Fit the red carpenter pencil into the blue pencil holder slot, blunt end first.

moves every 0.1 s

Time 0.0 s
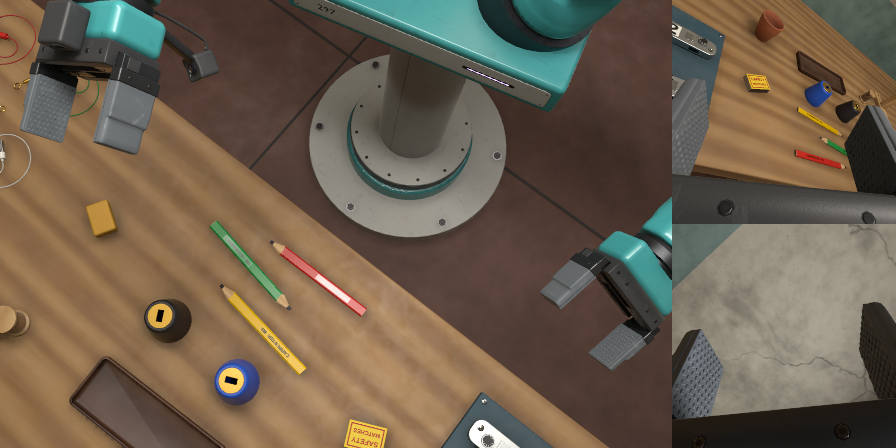C575 R446633304476522405581451468094 L568689270425519436436453561094

hold
R500501500
R500504499501499501500
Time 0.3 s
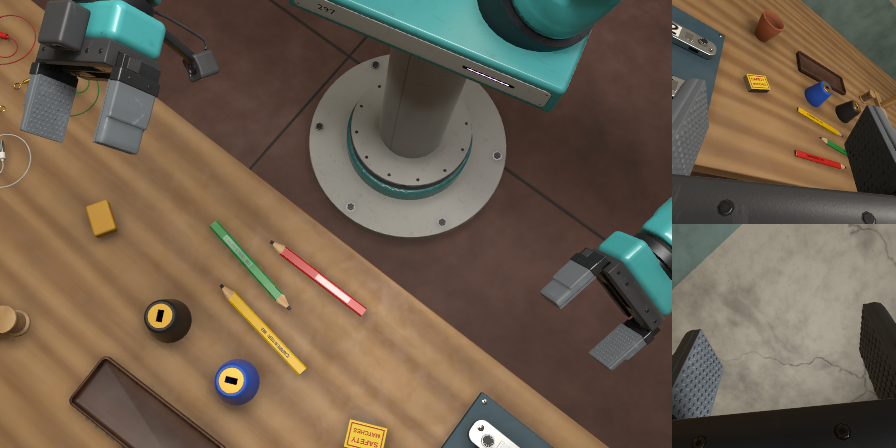C575 R446633304476522405581451469094 L568689270425519436436453561094

R501508498503499502500
R502513497505498503500
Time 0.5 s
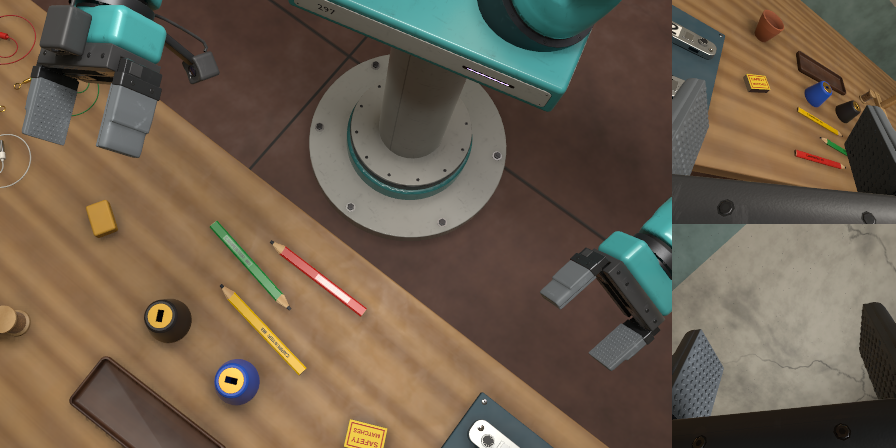C575 R446635303477523406582453468094 L568689270425519436436453561094

R503518496507497504500
R504523495509495505500
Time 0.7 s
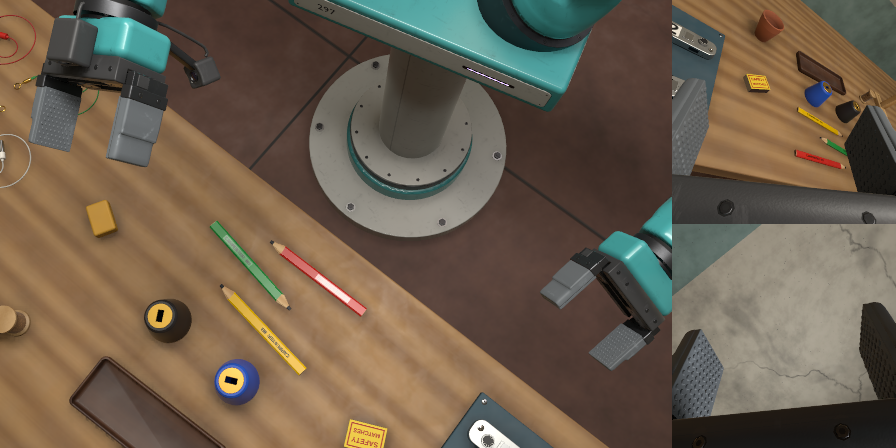C575 R446638303478526406584456468094 L568689270425519436436453561094

R505528495510494506500
R506532495511493507500
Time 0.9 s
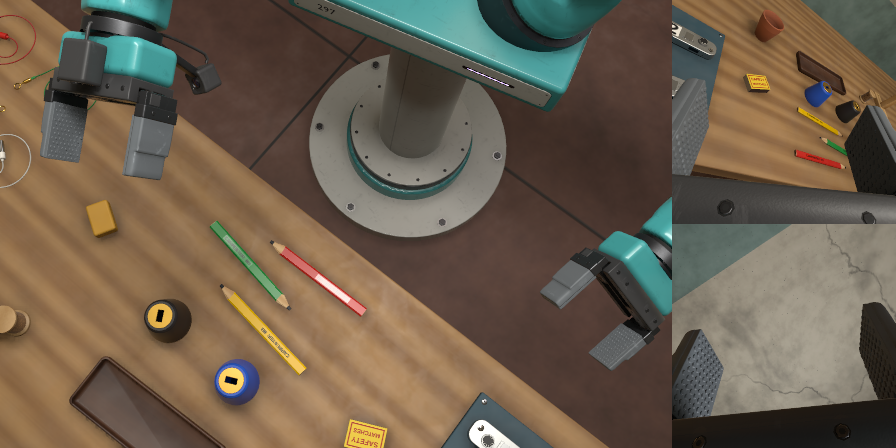C575 R448645301481534408588463469094 L568689270425519436436453561094

R507536495512491507500
R508540495513489507500
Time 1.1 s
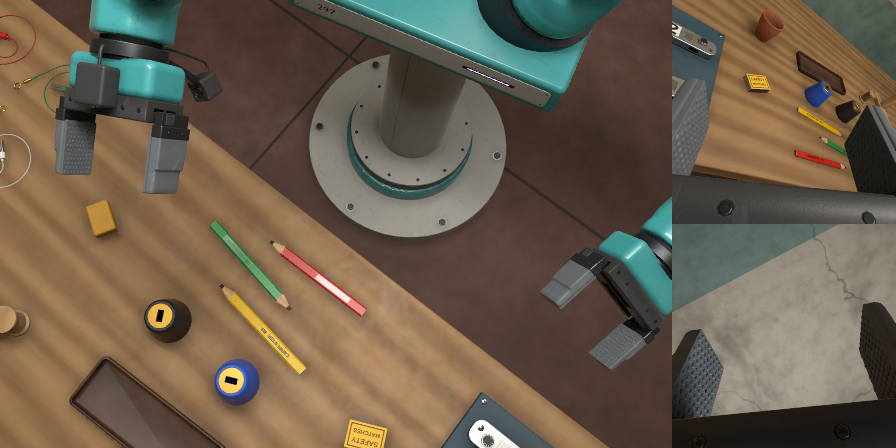C575 R449653300485541410591471472094 L568689270425519436436453561094

R510542497513487508500
R512544498513486508500
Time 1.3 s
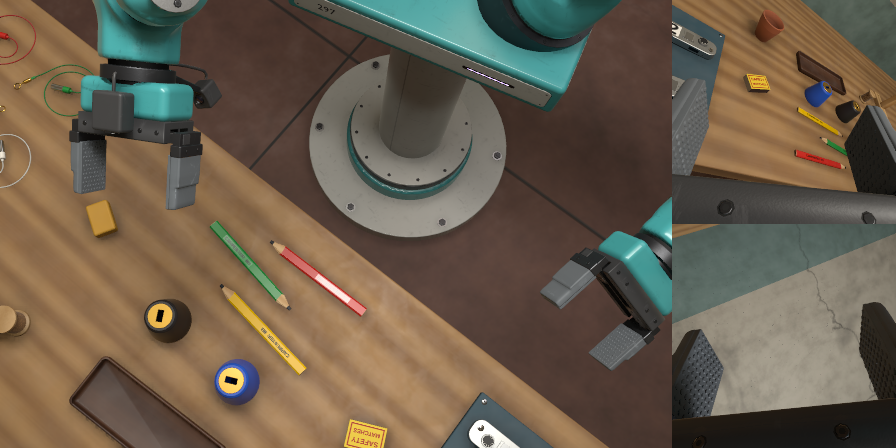C575 R451662300491549413595479478094 L568689270426519436436453561094

R514545499513485507500
R515545500512483506500
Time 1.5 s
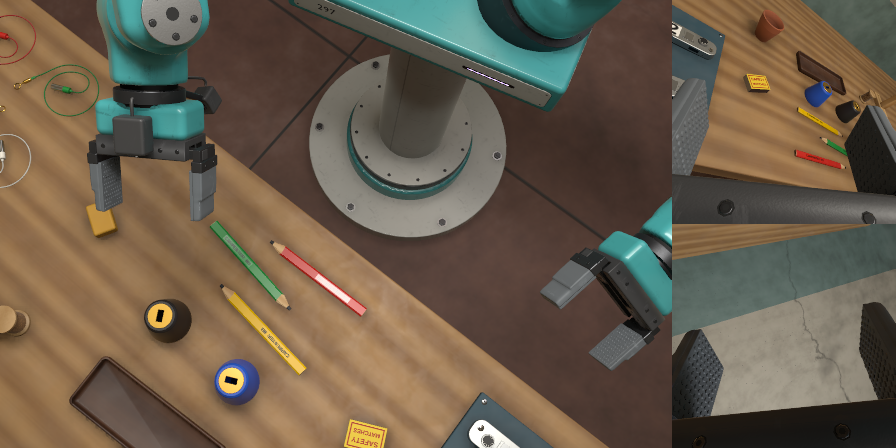C575 R454669299496555417598484485094 L568689270426519436436453561094

R516545501511481506500
R517545502510480505500
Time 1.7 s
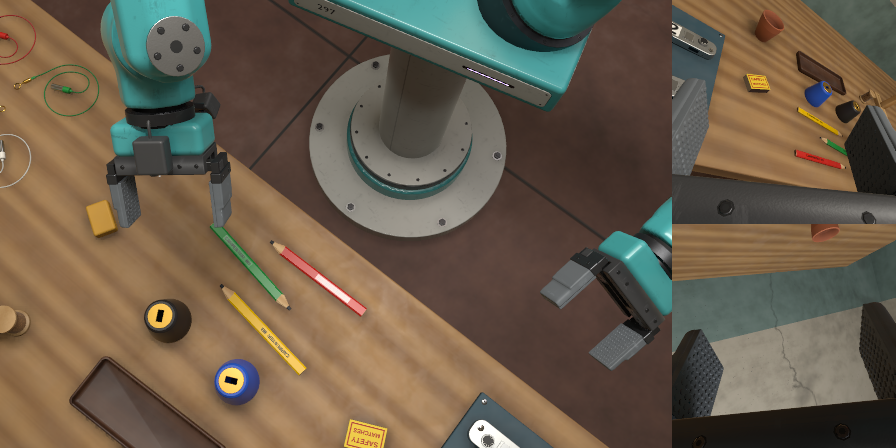C575 R458681299506564423600491501094 L568689270426519436436453561094

R518543503507480504500
R519541504505479502500
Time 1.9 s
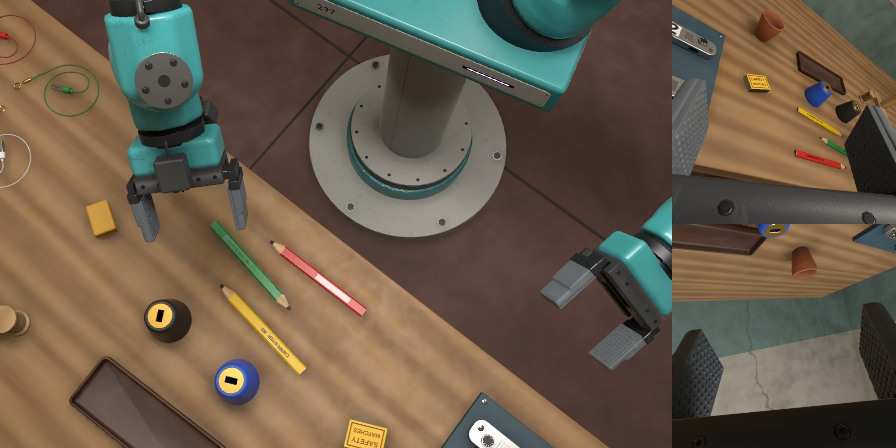C575 R462691300515569429599493515094 L568689270426519436436453561094

R520538504504479501500
R519534505502480501500
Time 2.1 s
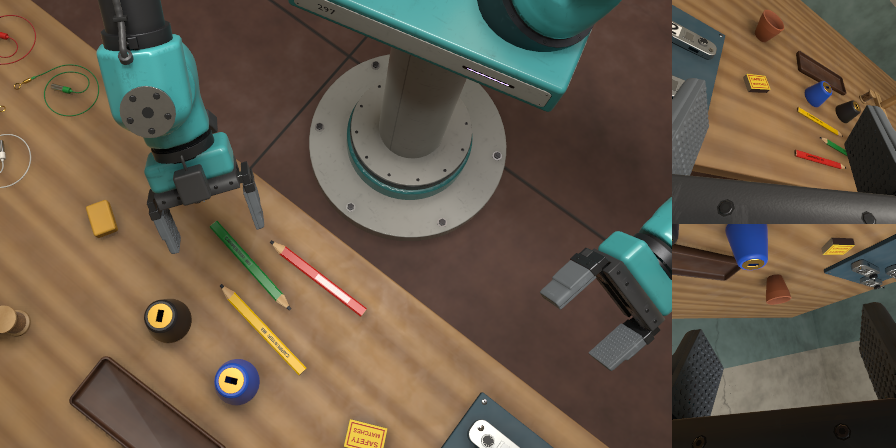C575 R465697301523571433596494527094 L568689270426519436436453561094

R519532505500481500500
R518529505499481499500
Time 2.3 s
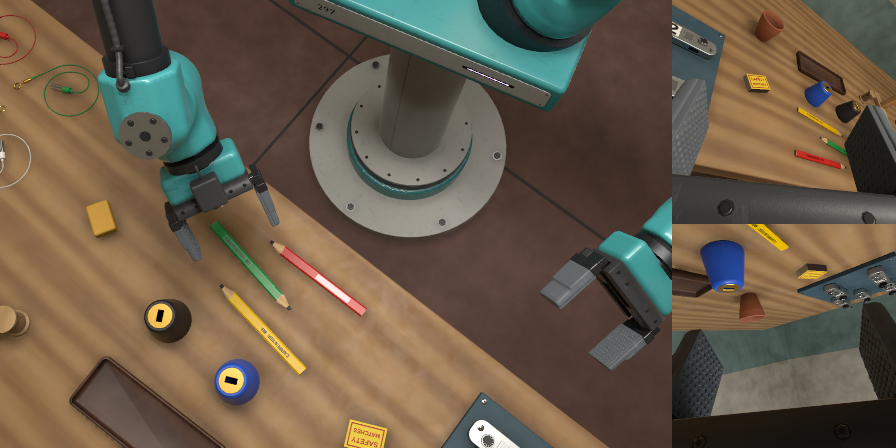C575 R470704302533571438591494541094 L568689270426519436436453561094

R517525504498483498500
R516523504496484497500
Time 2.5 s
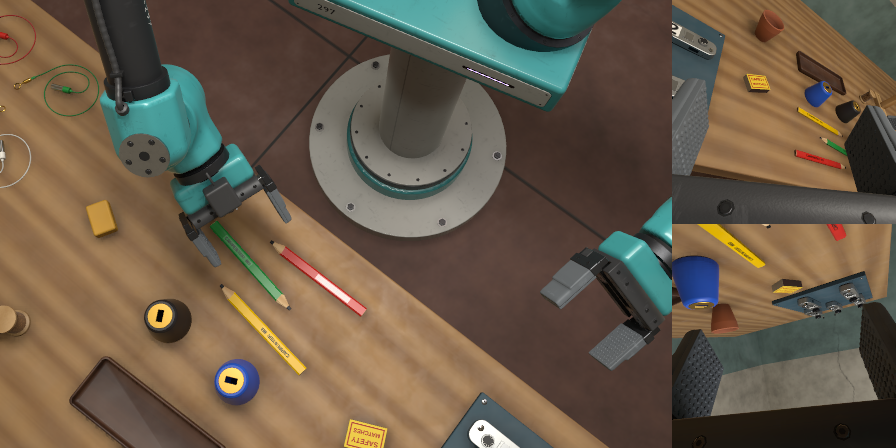C575 R474712303544570443583493556094 L568689270426519436436453561094

R515520503495485497500
R513517502495488498500
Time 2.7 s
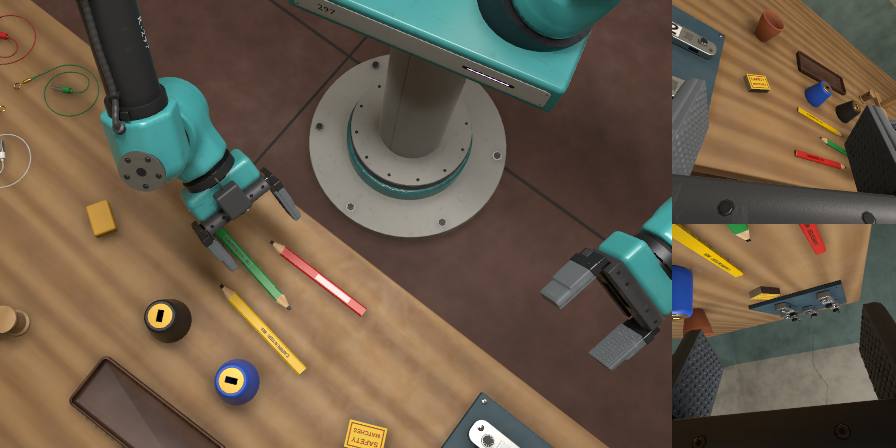C575 R477715304550567445577494563094 L568689270425519436436453561094

R512515502495490498500
R510512502494491498500
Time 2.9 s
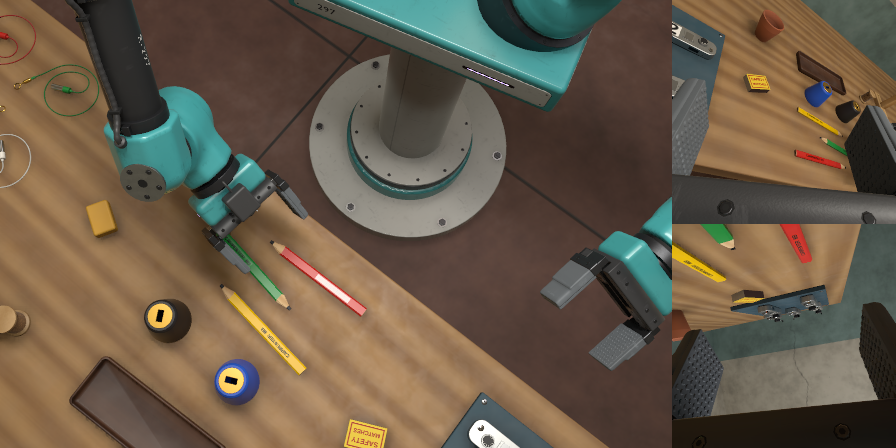C575 R481720304556564448571496571094 L568689270425519436436453561094

R508510501495492498500
R507508501496494498500
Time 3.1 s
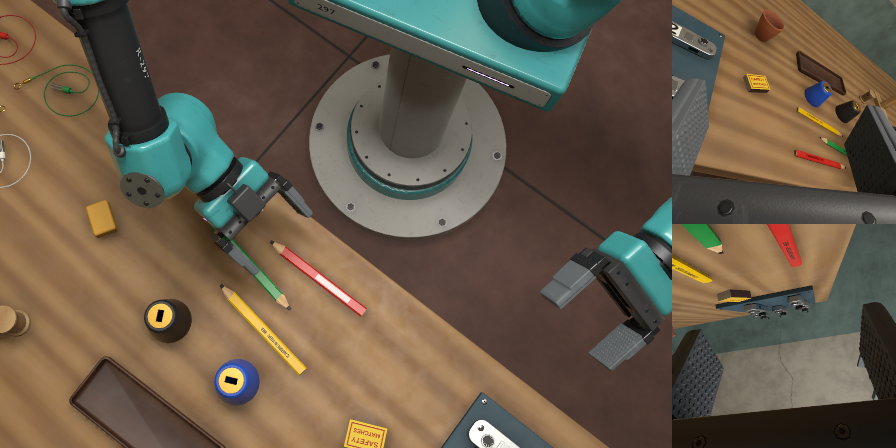C575 R482722304560561449566498575094 L568689270425519436436453561094

R506506501496495498500
R504504501497497499500
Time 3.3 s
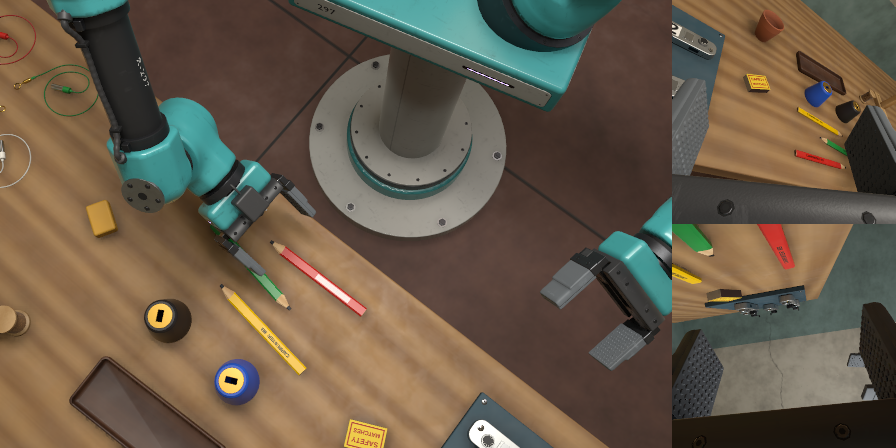C575 R484723305563559449563499578094 L568689270425519436436453561094

hold
R500501500500499499500
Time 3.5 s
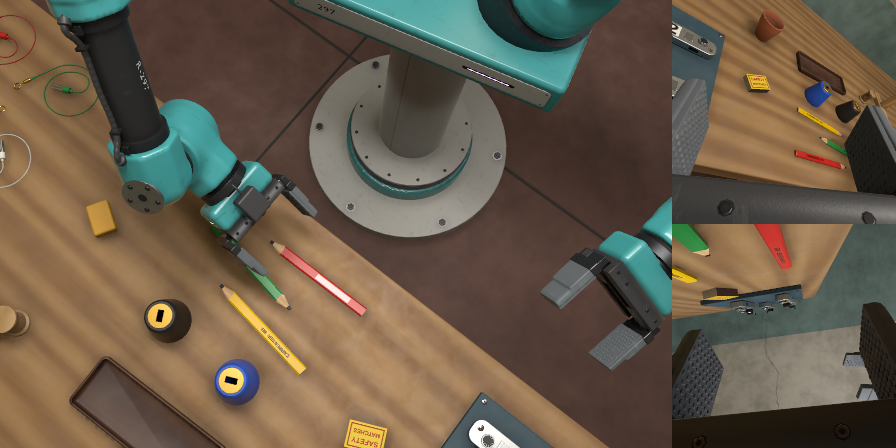C575 R484724305564558449562500578094 L568689270425519436436453561094

R500501500
R500501500500500500500
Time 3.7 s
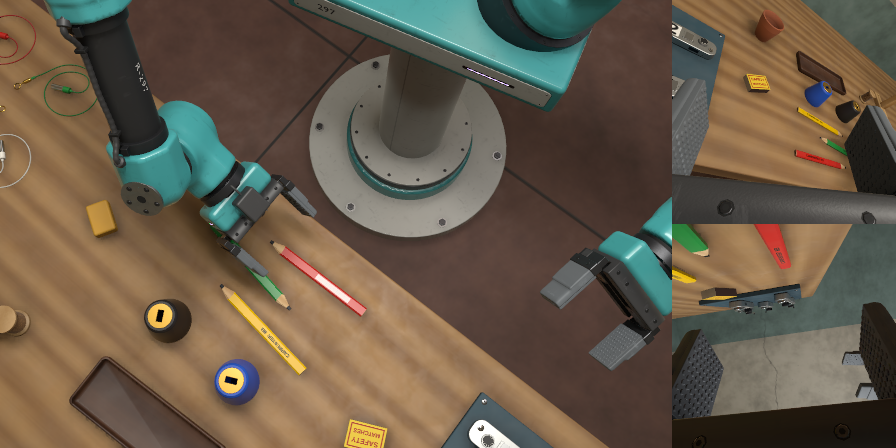C575 R484724305565557450562500579094 L568689270425519436436453561094

hold
R500500500500500500460
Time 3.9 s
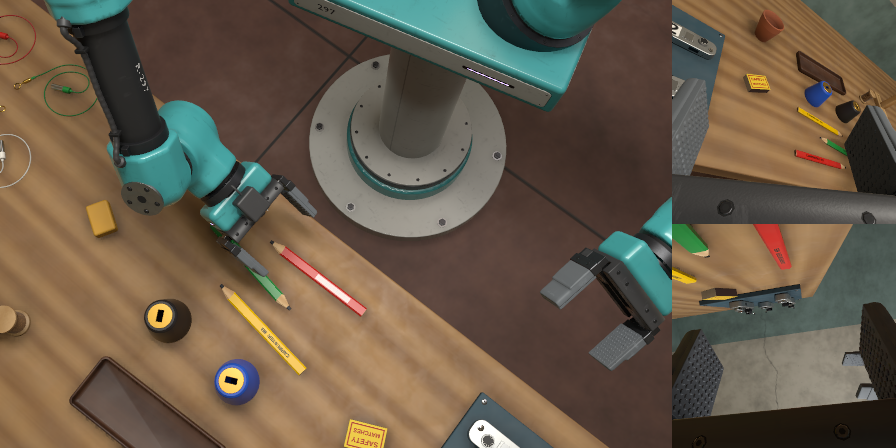C575 R484724305564557449562500579094 L568689270425519436436453561094

R501504500500500500460
R502509499500500500460
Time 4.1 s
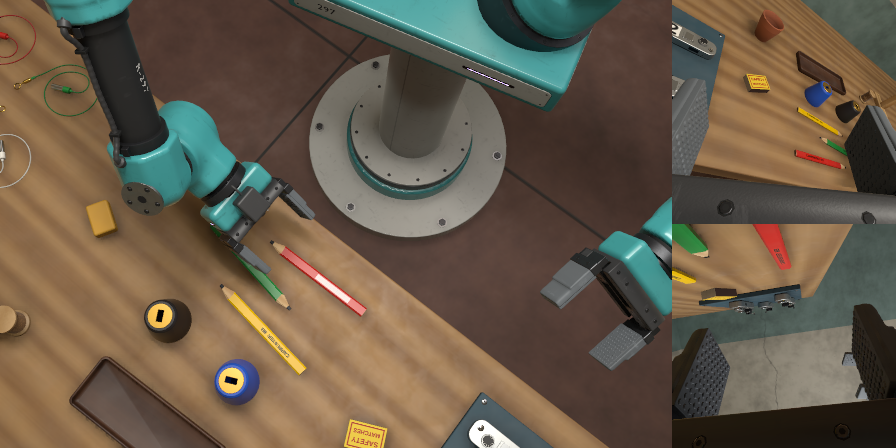C575 R484724305565557450562500579084 L568689270425519436436453561094

R502512498500500500460
R501513498500500500467
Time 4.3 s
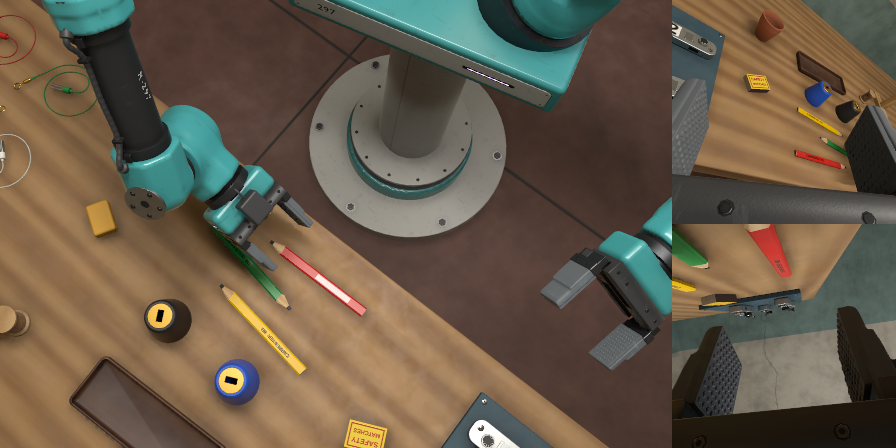C575 R485727304565557450562500579062 L568689270425519436436453561094

R501513498
R502513498
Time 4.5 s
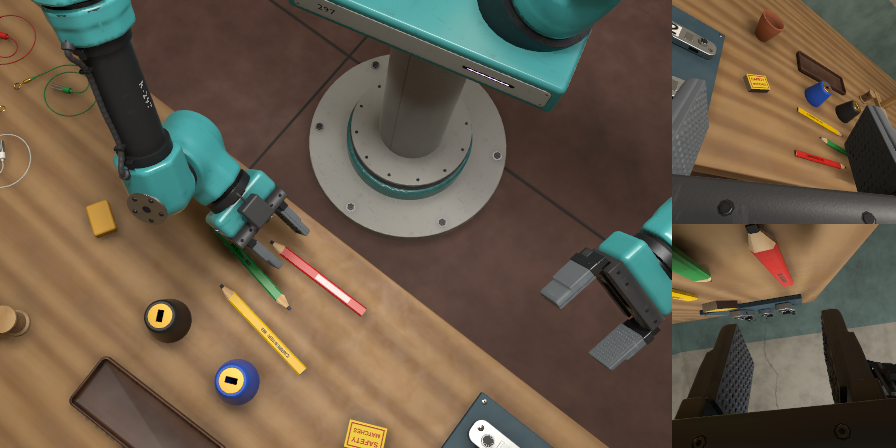C575 R485730304565557450562500579044 L568689270425519436436453561094

R502513498
R501513498
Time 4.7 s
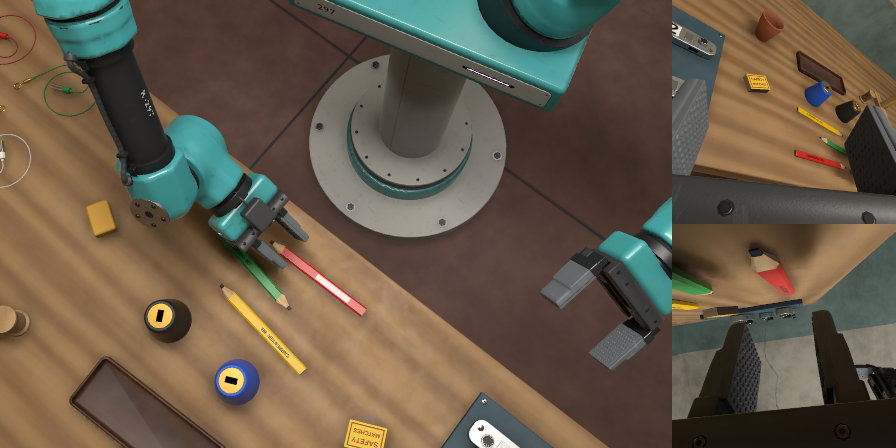C575 R486733303565557450562500579038 L568689270425519436436453561094

R501513499
R501513499
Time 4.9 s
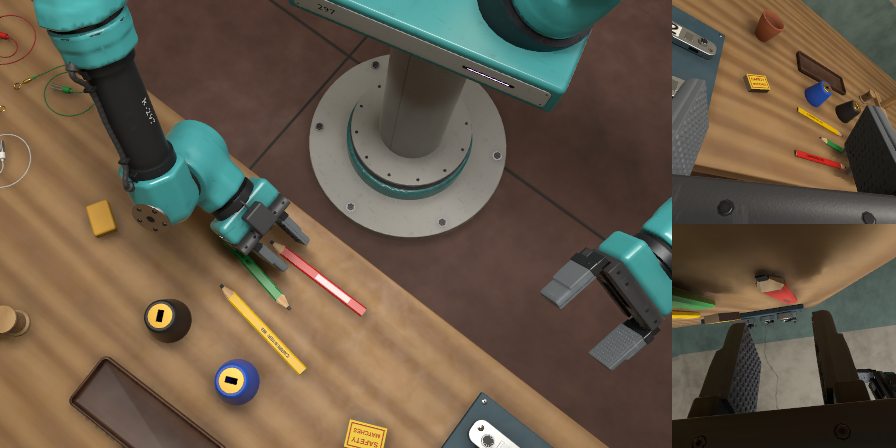C575 R486735303565557450562500579038 L568689270425519436436453561094

R501512499
R500508500
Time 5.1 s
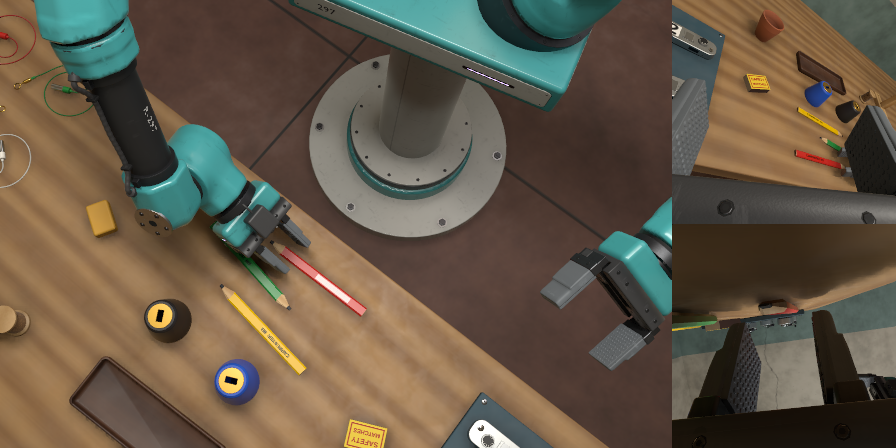C575 R486738303565557450562500579038 L568689270425519436436453561094

R500505500
hold
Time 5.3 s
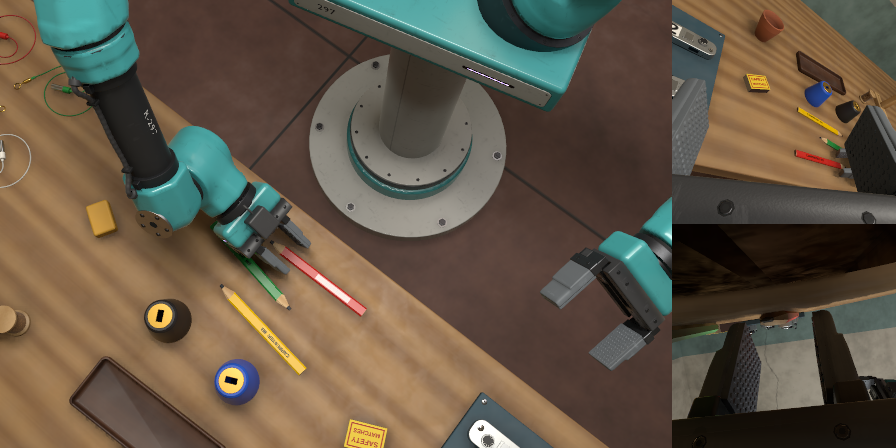C575 R486740303565557450562500579038 L568689270425519436436453561094

hold
hold
R500499500499500500462
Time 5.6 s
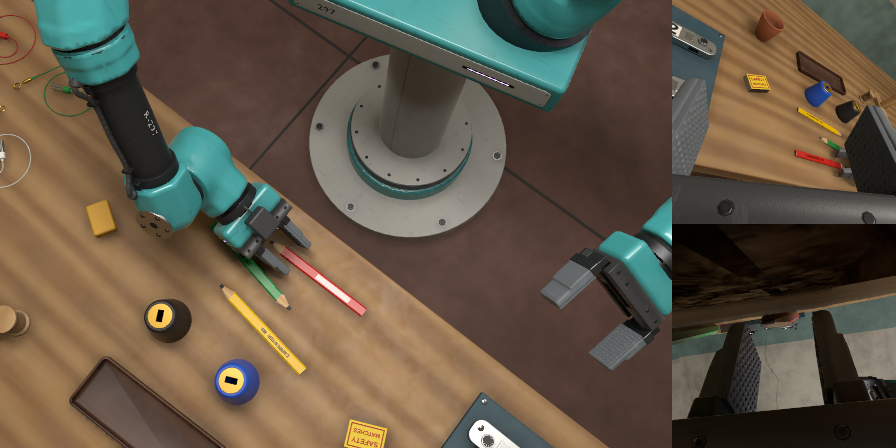C575 R486740303565557450562500579038 L568689270425519436436453561094

hold
hold
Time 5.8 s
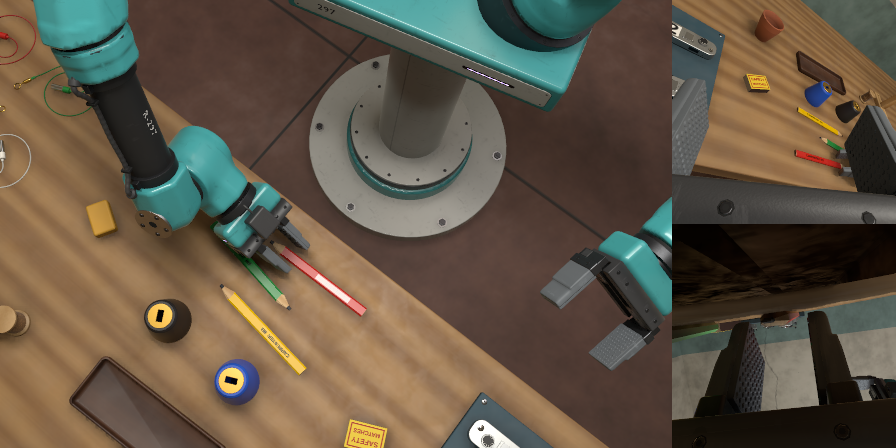C575 R486739303565557449562500579028 L568689270425519436436453561094

hold
hold
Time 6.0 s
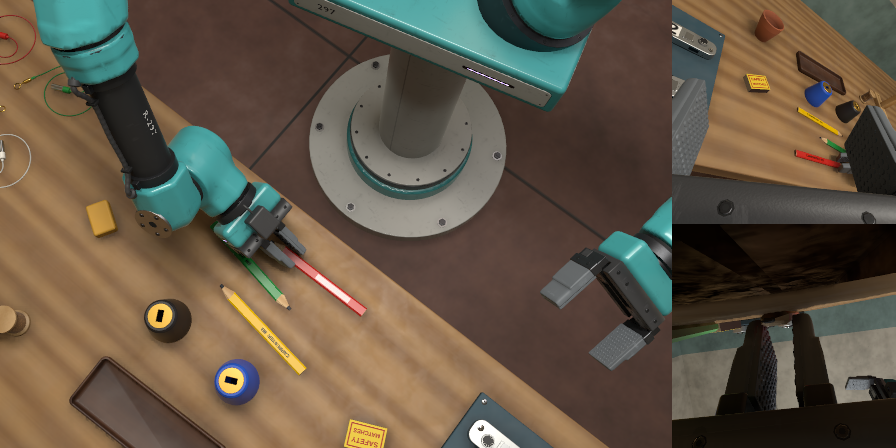C575 R486739303565557449562500579014 L568689270425519436436453561094

hold
R500497500
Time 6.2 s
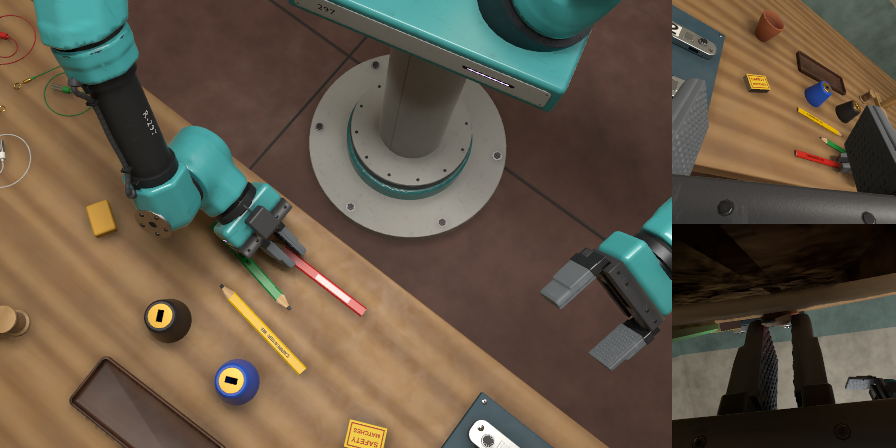C575 R486739303565557449562500579014 L568689270425519436436453561094

R500490500
R500482500500499502500
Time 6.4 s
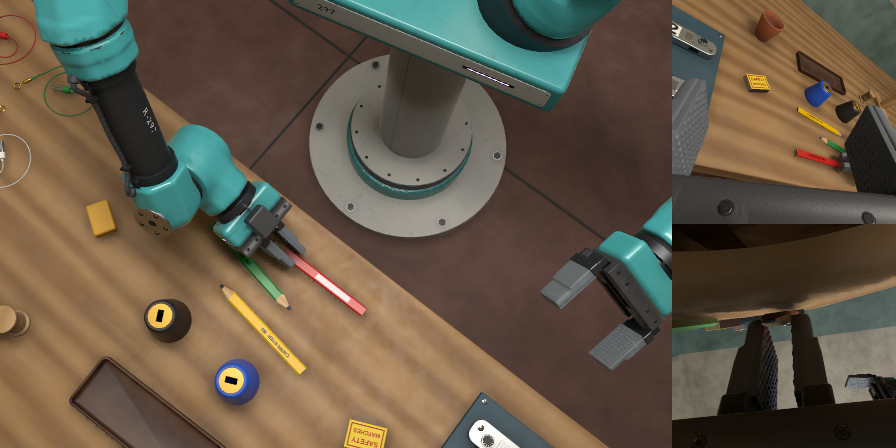C575 R486737303565557449562501579014 L568689270425519436436453561094

R500474501499497504500
R500469500498494506500
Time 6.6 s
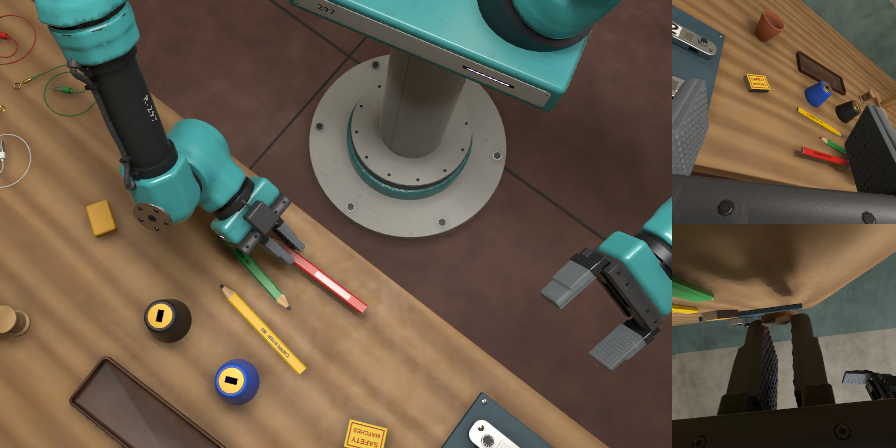C575 R486732303564558450560503580014 L568689270425519436436453561094

R499468498496491509500
R498468496495489511500
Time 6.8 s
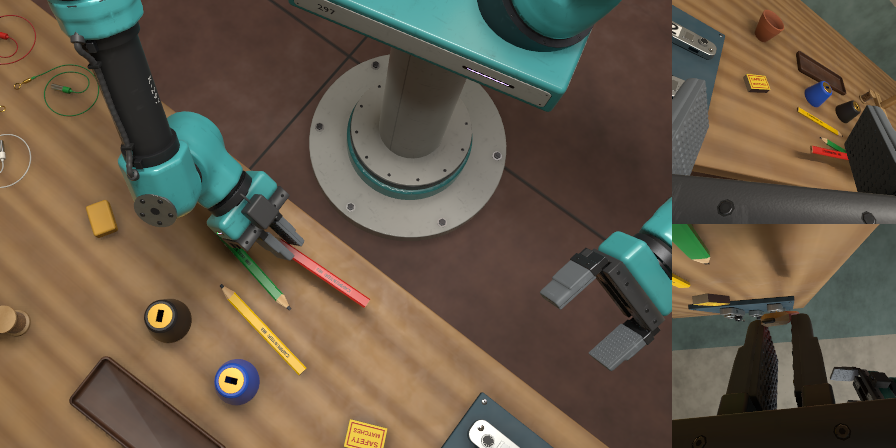C575 R486725303563561453554509584014 L568689270425519436436453561094

R497473495495489512500
R496476493495489513500
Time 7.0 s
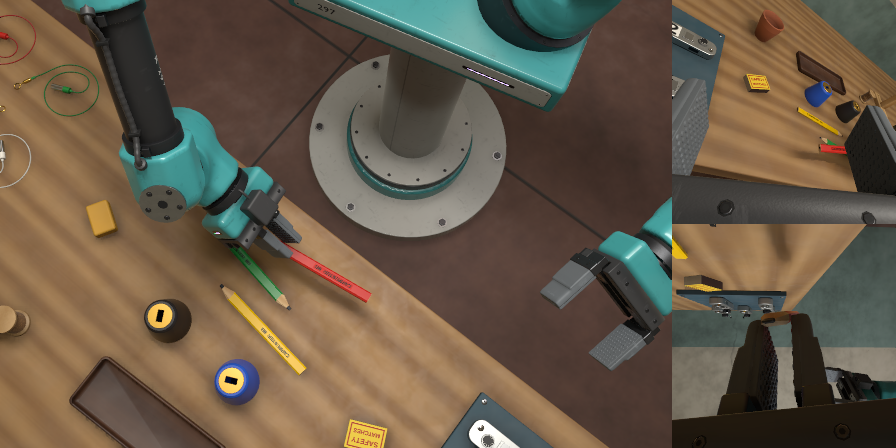C575 R485719302562565455546516587014 L568689270425519436436453561094

R496478491495488513500
R495481489495488513500
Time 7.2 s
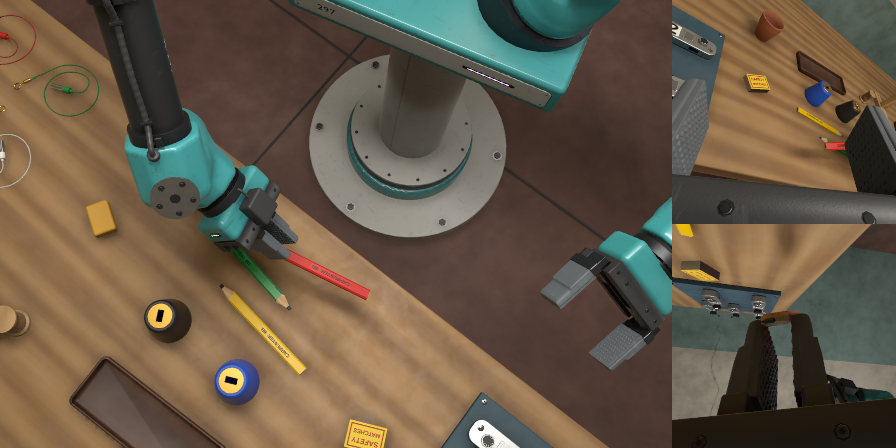C575 R484714300559569458536524590014 L568689270425519436436453561094

R494484488495489513500
R493486488495489513500
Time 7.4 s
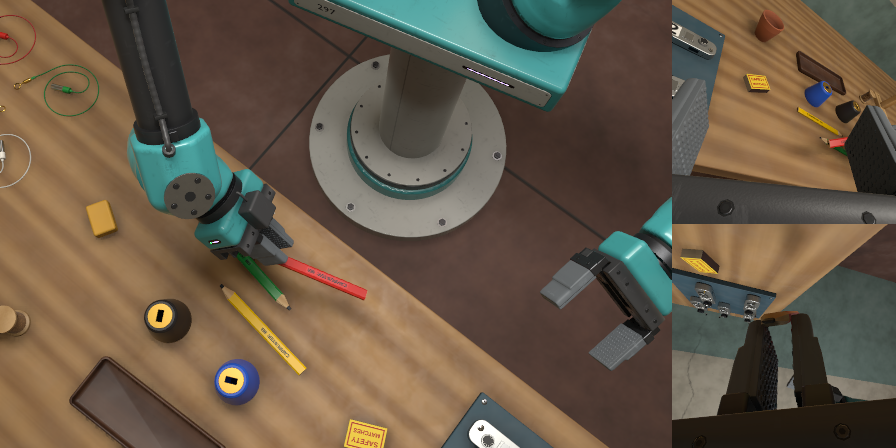C575 R482710297555573461525530592014 L568689270425519436436453561094

R493488487495489513500
R493489486495488513500
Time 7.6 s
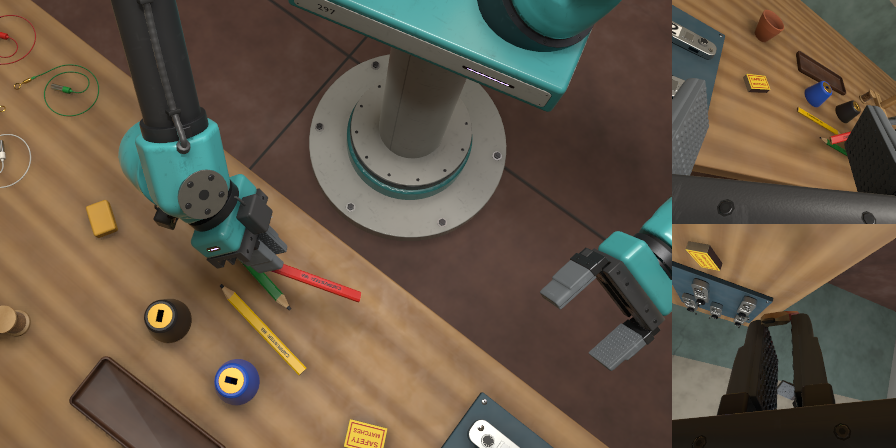C575 R481708294551577463514535593014 L568689270425519436436453561094

R493490484495488513500
R492490484495489513500
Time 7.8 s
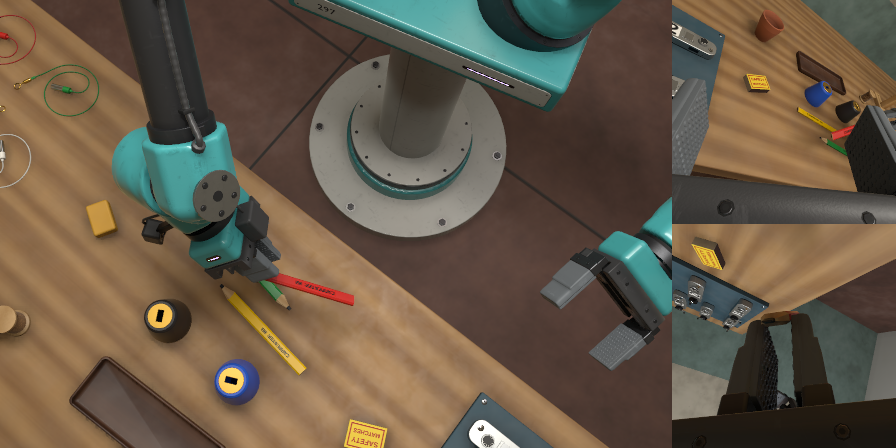C575 R479705291547581465501540592014 L568689270425519436436453561094

R491490484494489512500
R491489483494488513500
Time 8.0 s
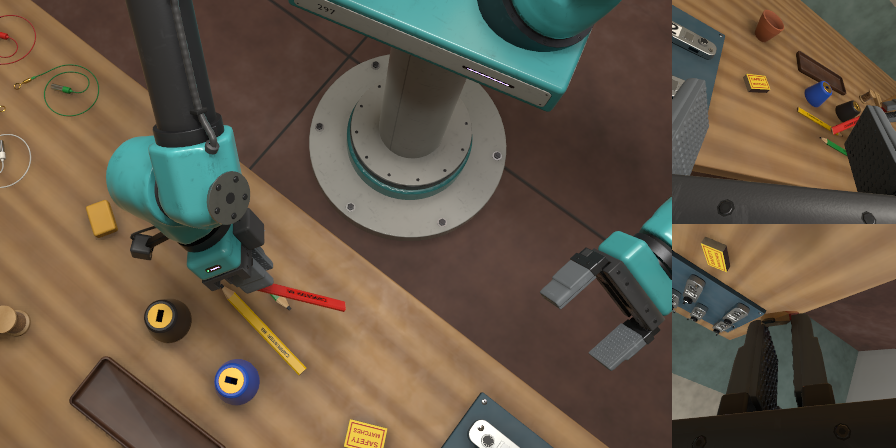C575 R477703287543583465489543590014 L568689270425519436436453561094

R492490483495489513500
R492490482495489513500
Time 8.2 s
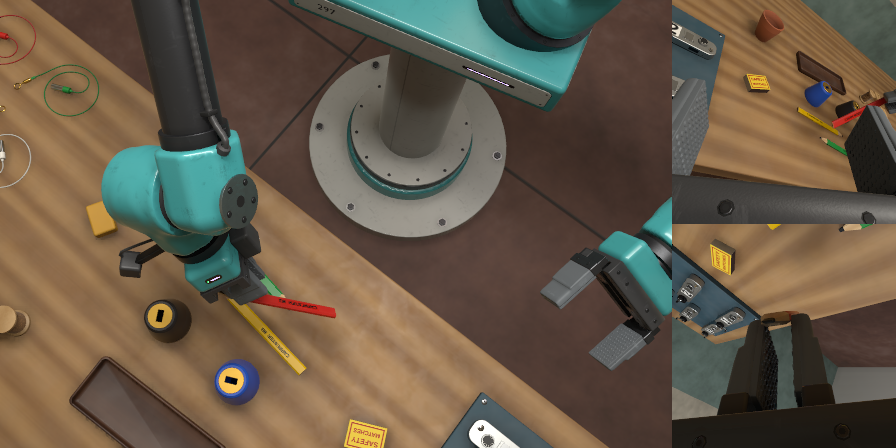C575 R475701284537586466477544587014 L568689270426519436436453561094

R491490482495489512500
R491490483495488513500
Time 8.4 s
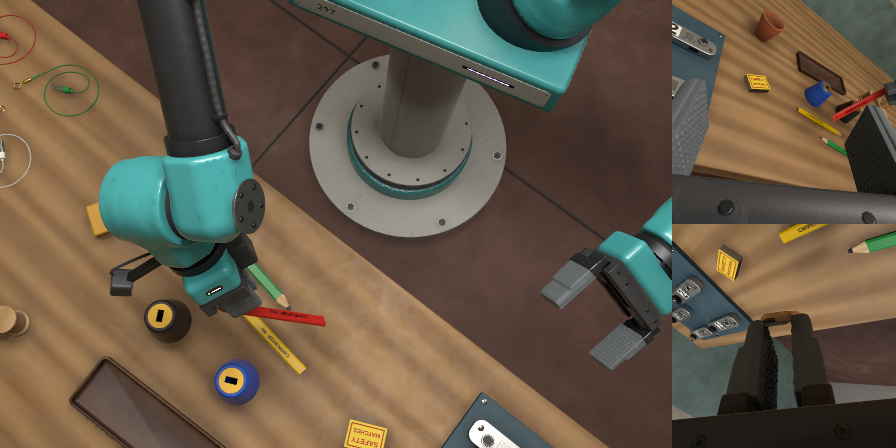C575 R474699280533588466468545583014 L568689270426519436436453561094

R491491483494488513500
R491492483494489512500
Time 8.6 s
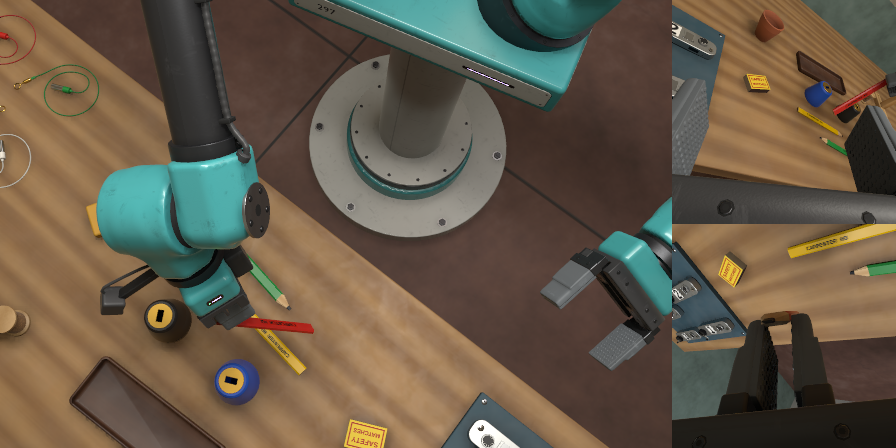C575 R471697276527590465454544577014 L568689270426519436436453561094

R491492484495489513500
R492492485495489513500
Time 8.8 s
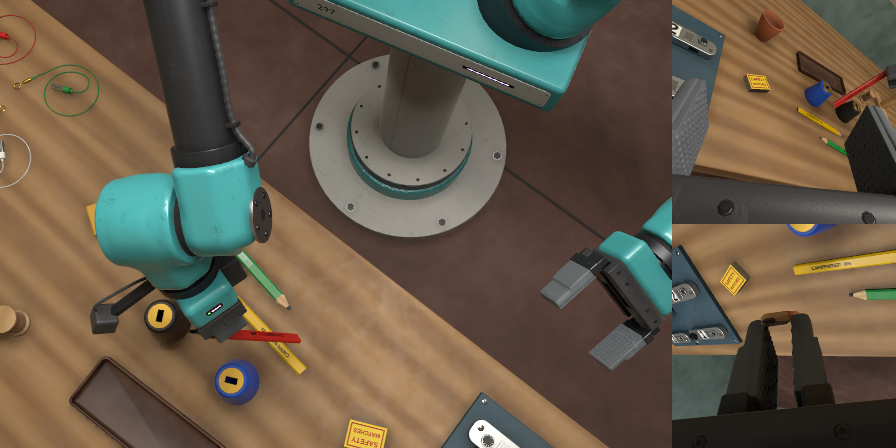C575 R469695272521591463443542571014 L568689270425519436436453561094

R493493485495488513500
R493493486494488513500
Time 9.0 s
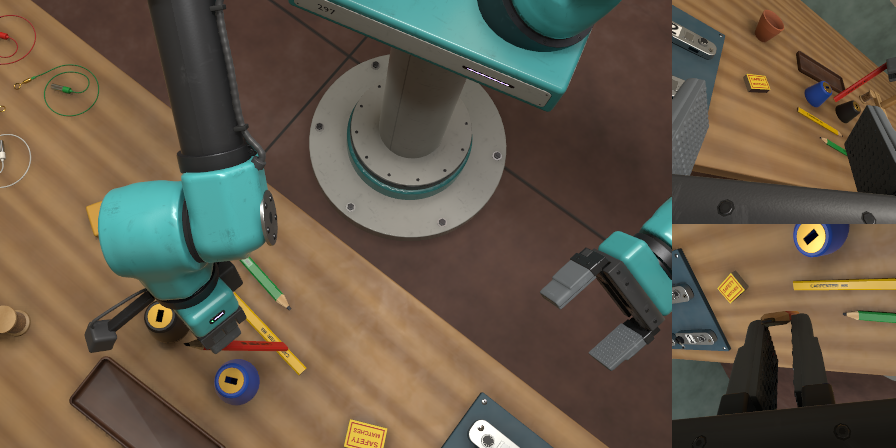C575 R467693269516591462433538563014 L568689270425519436436453561094

R493493487494489512500
R493494488494488512500
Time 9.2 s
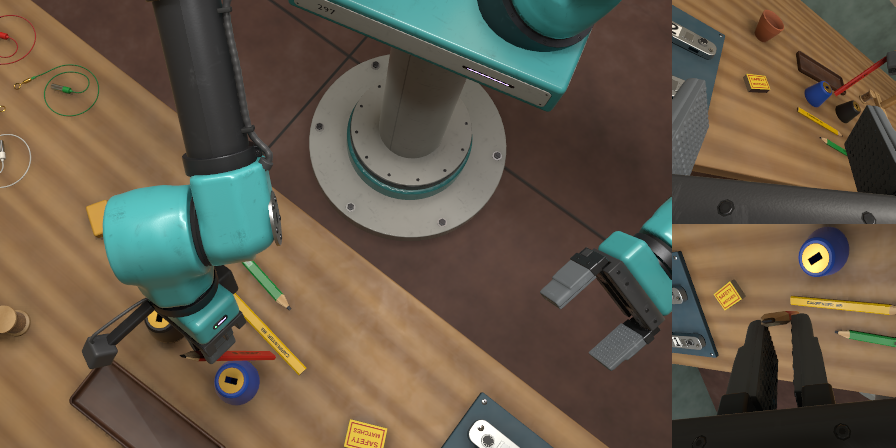C575 R466692266511591459424534555014 L568689270425519436436453561094

R494496489495489513500
R495497491495489513500
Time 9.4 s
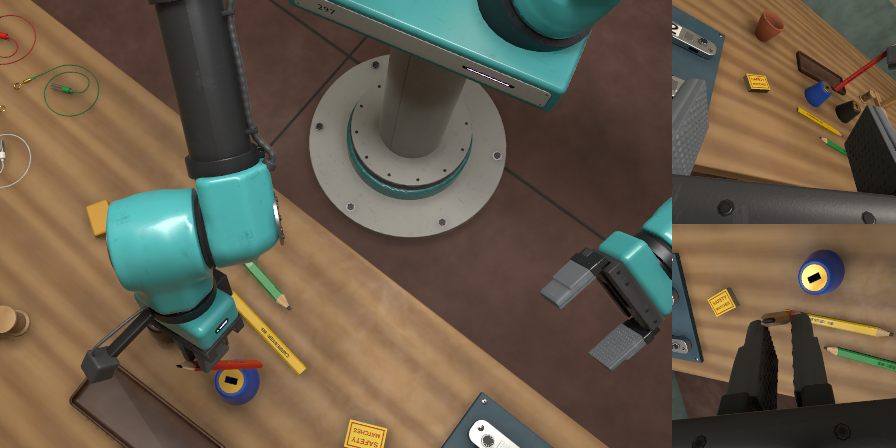C575 R465691264507590457418530549014 L568689270425519436436453561094

R496499493495489512500
R497500494495490511500
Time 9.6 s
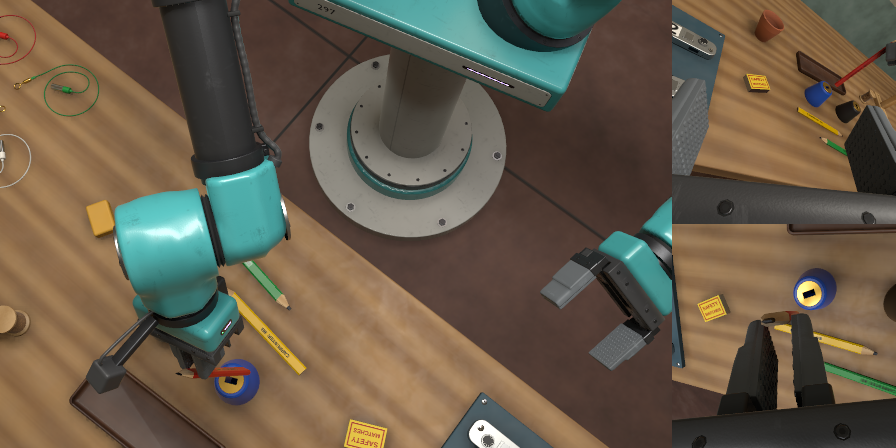C575 R463691262501589454410522539014 L568689270425519436436453561094

R498501496496491509500
R498503498497493507500
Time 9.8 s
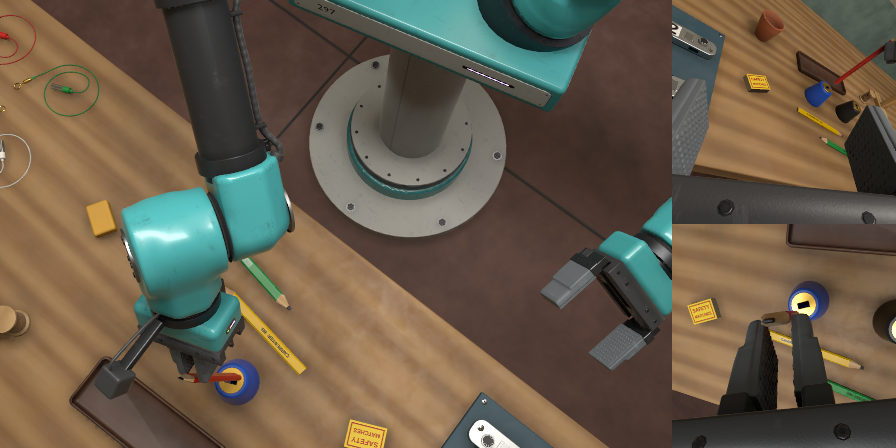C575 R463691261499587451407517533014 L568689270425519436436453561094

R498504499497495505500
R500504500498497504500
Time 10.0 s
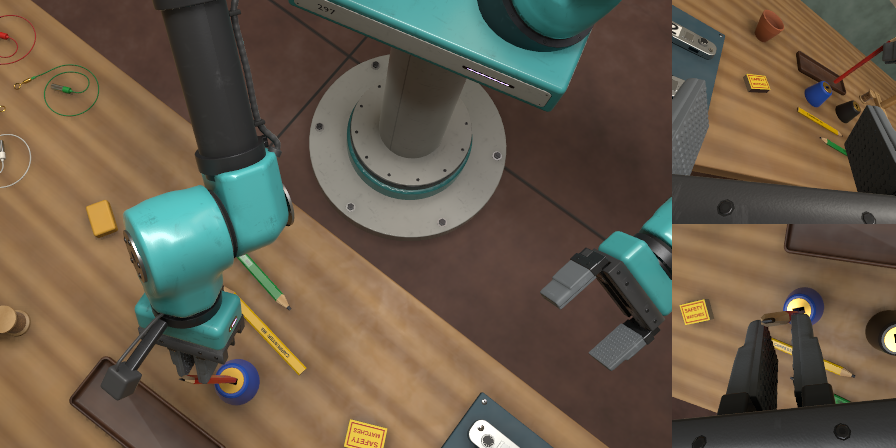C575 R463692261497586449405513527014 L568689270425519436436453561094

hold
R500500500
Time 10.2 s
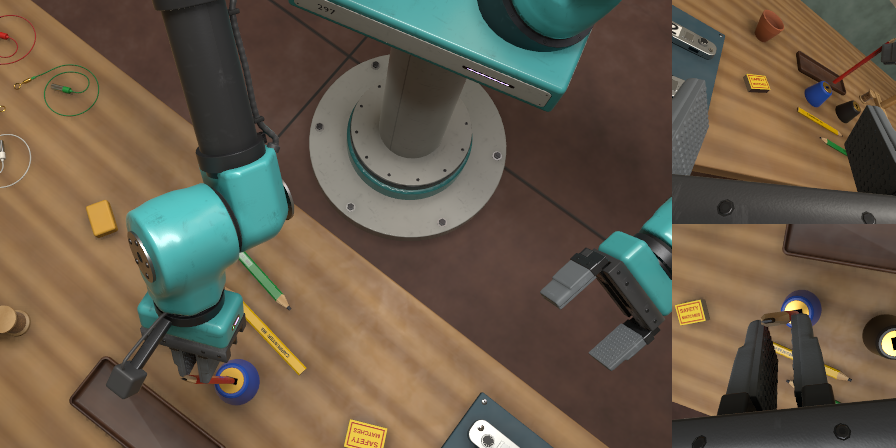C575 R463692261496586449404511526014 L568689270425519436436453561094

hold
hold
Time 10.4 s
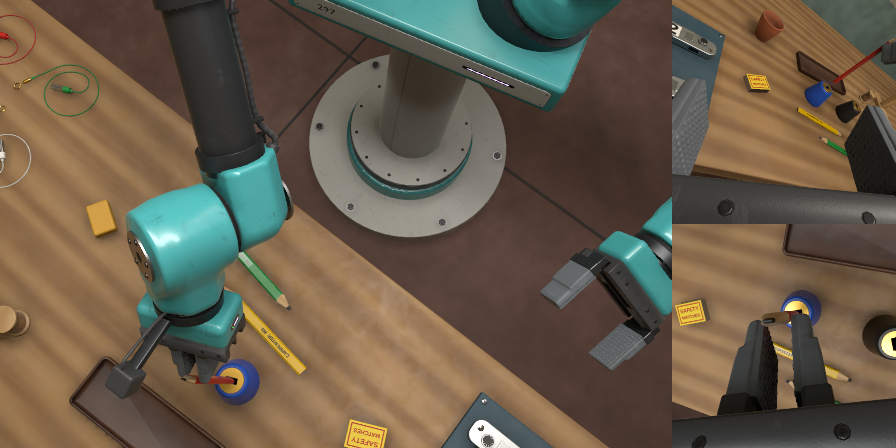C575 R463692261496586449404511527014 L568689270425519436436453561094

R502502500500500502500
R504504501499499504500
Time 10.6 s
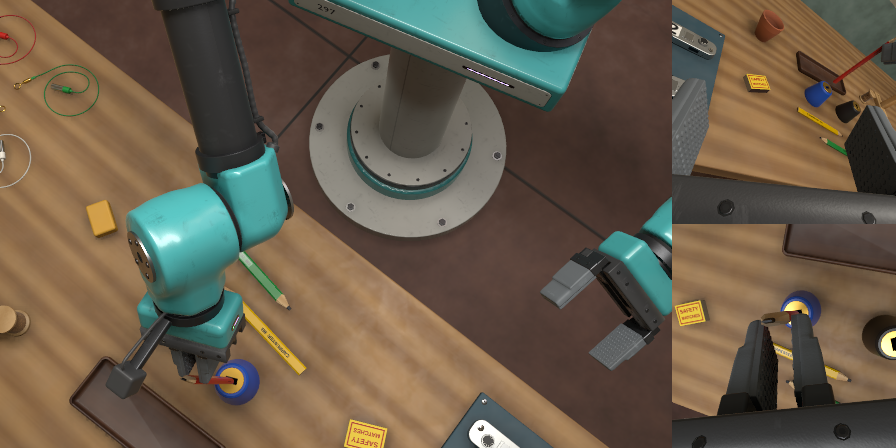C575 R463692261495586449404510527014 L568689270425519436436453561094

R505506502498499505500
R506506502498499505500
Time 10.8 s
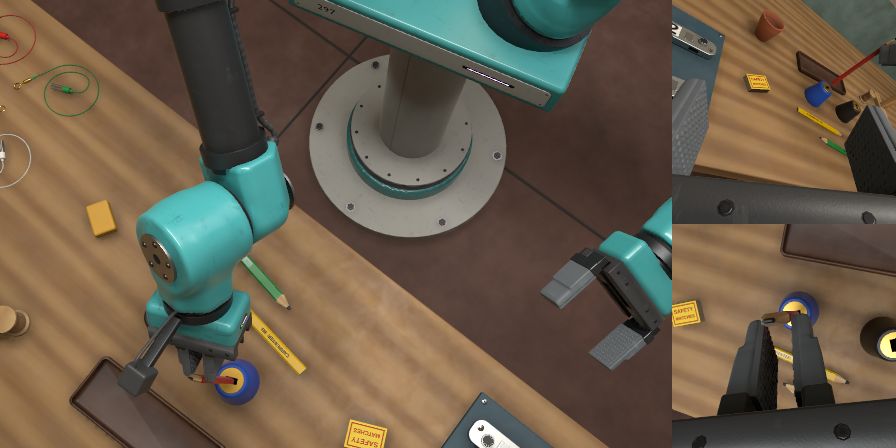C575 R464693261493585448404507526014 L568689270425519436436453561094

R507506501499498505500
R505507501499498505500
